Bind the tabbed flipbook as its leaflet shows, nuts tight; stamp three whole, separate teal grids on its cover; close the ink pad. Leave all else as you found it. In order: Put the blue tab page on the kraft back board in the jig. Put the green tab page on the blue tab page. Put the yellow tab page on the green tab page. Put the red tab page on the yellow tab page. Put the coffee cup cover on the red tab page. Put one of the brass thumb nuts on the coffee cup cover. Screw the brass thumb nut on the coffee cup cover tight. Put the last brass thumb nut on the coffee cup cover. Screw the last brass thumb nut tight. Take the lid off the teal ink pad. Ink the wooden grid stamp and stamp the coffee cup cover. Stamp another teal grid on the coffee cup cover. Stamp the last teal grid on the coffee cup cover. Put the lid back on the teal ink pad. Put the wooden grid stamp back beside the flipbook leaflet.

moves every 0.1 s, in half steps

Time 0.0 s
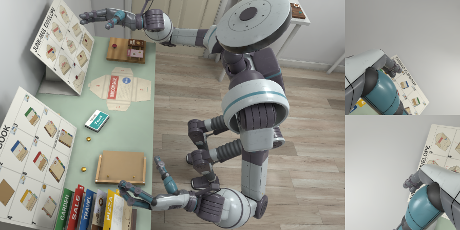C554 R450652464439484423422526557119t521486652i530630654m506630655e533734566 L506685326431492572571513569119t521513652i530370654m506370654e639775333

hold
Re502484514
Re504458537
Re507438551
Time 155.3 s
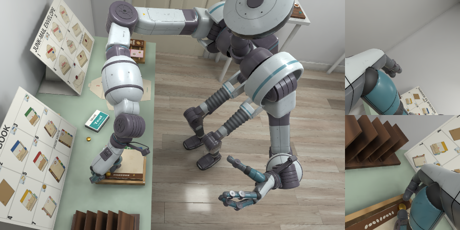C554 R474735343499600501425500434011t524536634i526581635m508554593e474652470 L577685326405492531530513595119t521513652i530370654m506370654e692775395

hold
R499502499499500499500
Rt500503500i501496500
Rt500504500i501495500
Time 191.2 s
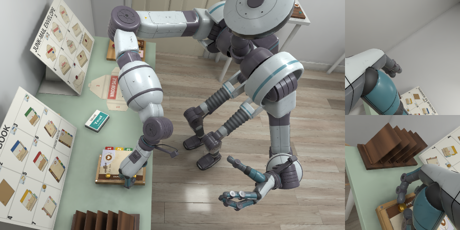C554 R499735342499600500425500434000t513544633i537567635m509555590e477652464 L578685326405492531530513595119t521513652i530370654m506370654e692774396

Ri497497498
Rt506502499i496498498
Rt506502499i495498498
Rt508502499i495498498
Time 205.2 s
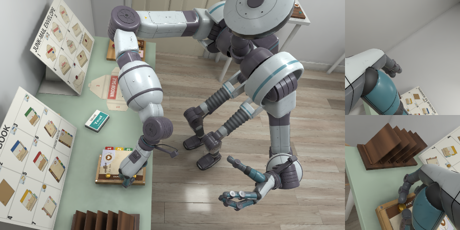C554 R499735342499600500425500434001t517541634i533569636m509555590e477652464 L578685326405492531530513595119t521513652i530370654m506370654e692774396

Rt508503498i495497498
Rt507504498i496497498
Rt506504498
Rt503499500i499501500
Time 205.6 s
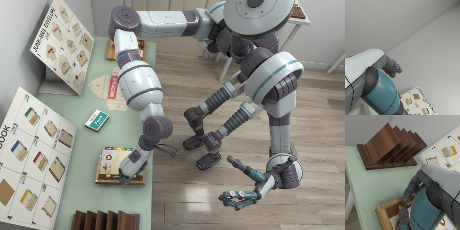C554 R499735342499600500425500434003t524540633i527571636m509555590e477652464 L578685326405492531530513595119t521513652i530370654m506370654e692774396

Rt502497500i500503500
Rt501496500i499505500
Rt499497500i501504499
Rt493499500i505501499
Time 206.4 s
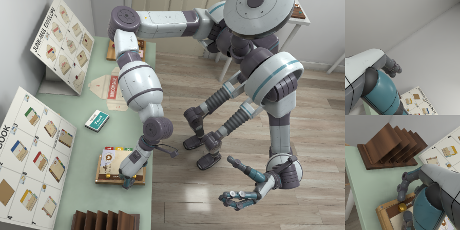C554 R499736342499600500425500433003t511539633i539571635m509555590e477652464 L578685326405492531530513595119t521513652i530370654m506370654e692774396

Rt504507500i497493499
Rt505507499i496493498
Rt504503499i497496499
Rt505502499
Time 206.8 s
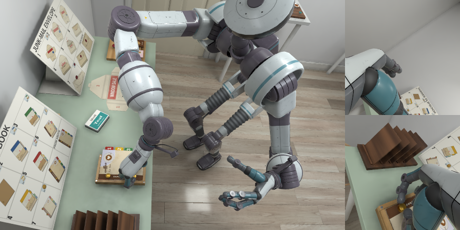C554 R499735342499600500425500433000t513544633i537567635m509555590e477652464 L578685326405492531530513595119t521513652i530370654m506370654e692774396

Rt506502499i496498498
Rt506502498i495498498
Rt507502498i495498498
Rt507502498i495497498
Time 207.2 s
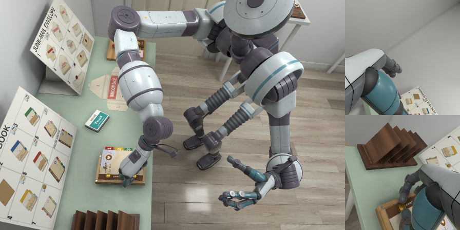C554 R499735342499600500425500434001t518541633i532570636m509555590e477652464 L578685326405492531530513595119t521513652i530370654m506370654e692774396

Rt507503498i495497497
Rt507503499i497497498
hold
Rt503498500i500502500
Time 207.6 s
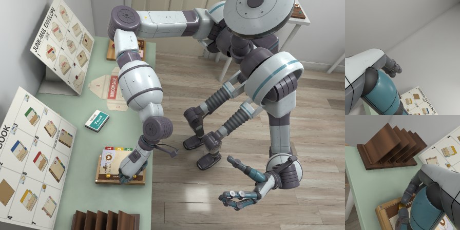C554 R499735342499600500425500434003t524540633i527571636m509555590e477652464 L578685326405492531530513595119t521513652i530370654m506370654e692774396

Rt502497500i499505500
Rt500496500
Rt495498500i503503500
Rt490500500i509499500
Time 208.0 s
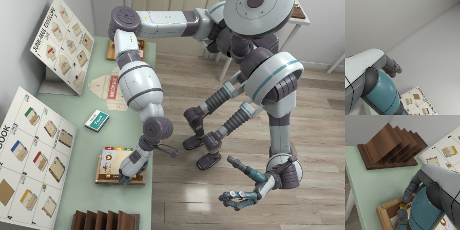C554 R499736342499600500425500433009t524536633i527575636m509555590e477652464 L578685326405492531530513595119t521513652i530370654m506370654e692774396

Rt487503500i512496500
Rt490505500i508494500
Rt496505500i503494499
Rt502506500i498494499
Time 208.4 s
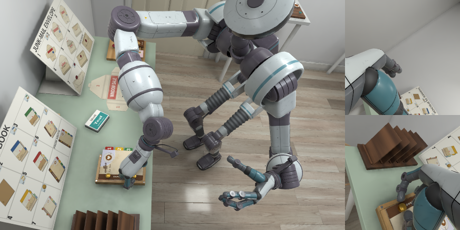C554 R499736342499600500425500433001t511541633i539570635m509555590e477652464 L578685326405492531530513595119t521513652i530370654m506370654e692774396

Rt505507499i496494498
Rt505505499
Rt504503499i497497499
Rt505502499
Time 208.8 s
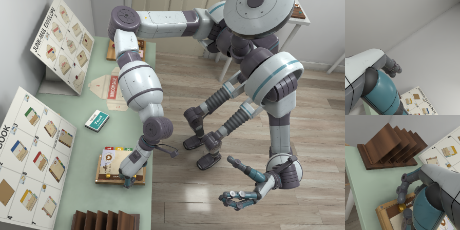C554 R499735342499600500425500434000t514544633i536567635m509555590e477652464 L578685326405492531530513595119t521513652i530370654m506370654e692774396

Rt506501498i496498498
Rt507501498i495498498
Rt508502498i495498498
Rt507503498i495498498
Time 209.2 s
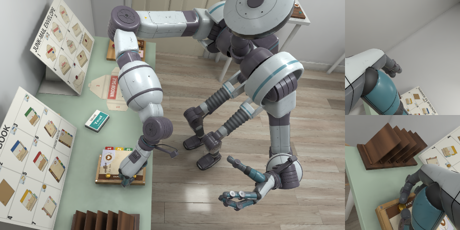C554 R499735342499600500425500434002t519540633i531570636m509555590e477652464 L577685326405492531530513595119t521513652i530370654m506370654e692774396

Rt507503498
Rt506504498i498497498
Rt504499500i499501500
Rt502497500i499504500
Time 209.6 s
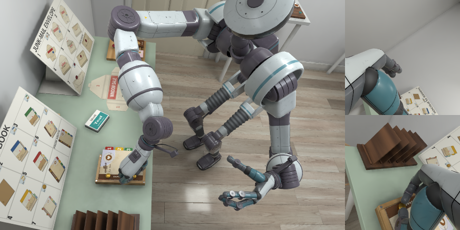C554 R499735342499600500425500434003t525539633i527571636m509555590e477652464 L577685326405492531530513595119t521513652i530370654m506370654e692774396

Rt501496500i499505499
Rt498497500i502503499
Rt492499500i507500500
Rt488502500i511497500
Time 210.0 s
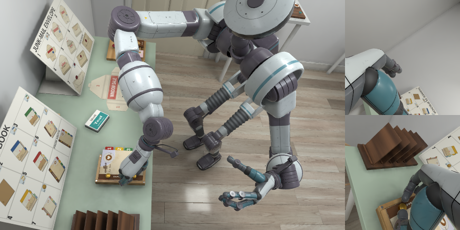C554 R499736342499600500425500433009t523536633i530575635m509555590e477652464 L578685326405492531530513595119t521513652i530370654m506370654e692774396

Rt488504500i510495500
Rt493505500i505495500
Rt500506500i500494500
Rt504507500i496493499
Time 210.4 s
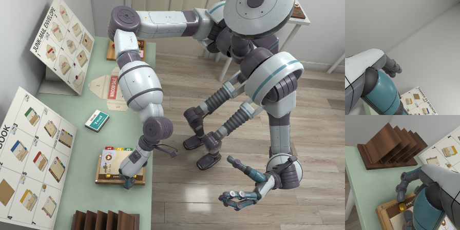C554 R499736342499600500425500433001t512541633i539569635m509555590e477652464 L578685326405492531530513595119t521513652i530370654m506370654e692774396

Rt505507499i496494498
Rt504503499
Rt505503499i497497498
Rt506502499i496498498
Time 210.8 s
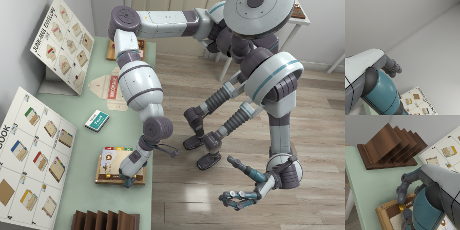C554 R499735342499600500425500434000t514543633i536567636m509555590e477652464 L578685326405492531530513595119t521513652i530370654m506370654e692774396

Rt507502498i495498498
Rt508502498i495498498
Rt508502498i495497498
Rt507503498i495497498
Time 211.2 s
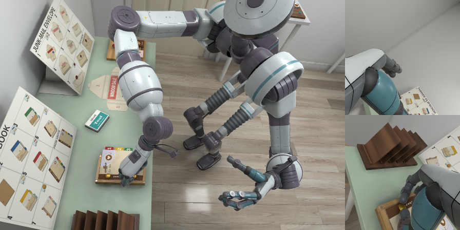C554 R499735342499600500425500434002t521540634i530570636m509555590e477652464 L577685326405492531530513595119t521513652i530370654m506370654e692774396

Rt506504498
hold
Rt502498500i500503499
Rt501496500i499505499
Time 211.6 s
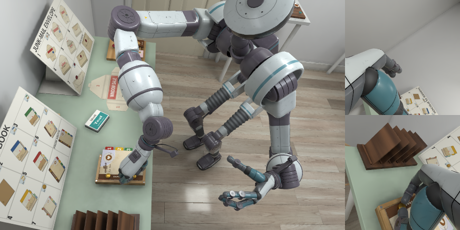C554 R499735342499600500425500434003t525540633i527571636m509555590e477652464 L578685326405492531530513595119t521513652i530370654m506370654e692774396

Rt500496500i500505499
Rt495498500i505502500
Rt489501500i510498500
Rt487504500i512495500
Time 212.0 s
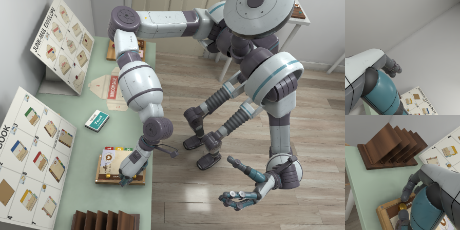C554 R499736342499600500425500433008t520537633i532575635m509555590e477652464 L578685326405492531530513595119t521513652i530370654m506370654e692774396

Rt491505500i507494500
Rt497505500i501494500
Rt502506500i497494499
Rt505507499i496494498
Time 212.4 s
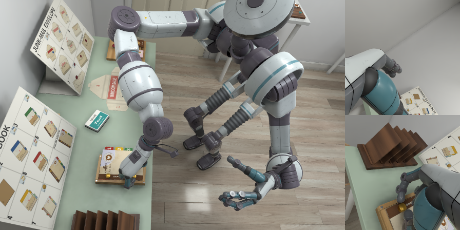C554 R499736342499600500425500433000t512542633i538569635m509555590e477652464 L578685326405492531530513595119t521513652i530370654m506370654e692774396

Rt505504500
Rt505502499i497497499
Rt505502499
Rt506502498i495498498
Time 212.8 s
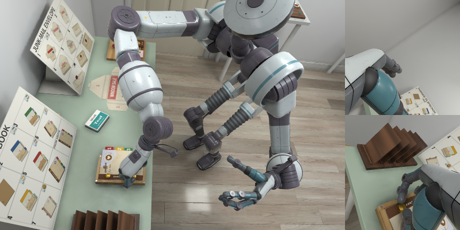C554 R499735342499600500425500434000t515543634i536568636m509555590e477652464 L577685326405492531530513595119t521513652i530370654m506370654e692774396

Rt507502498i495498498
Rt508502498i495498498
Rt507503498i495497498
Rt507503498
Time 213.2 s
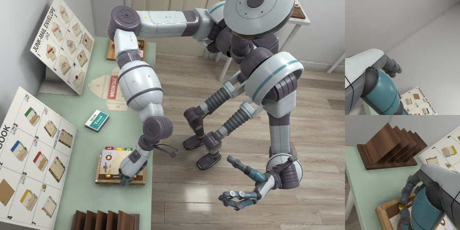C554 R499735342499600500425500434002t521540633i530570636m509555590e477652464 L578685326405492531530513595119t521513652i530370654m506370654e692774396

Ri498497498
Rt503498500i499502499
Rt502497500i499505499
Rt501496500i499505500
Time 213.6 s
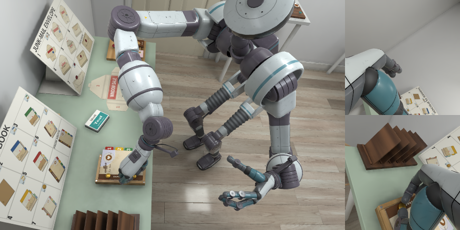C554 R499735342499600500425500433005t525538633i527573635m509555590e477652464 L578685326405492531530513595119t521513652i530370654m506370654e692774396

Rt497497500i503503500
Rt491500500i508499500
Rt487503500i511496500
Rt488505500i509495500
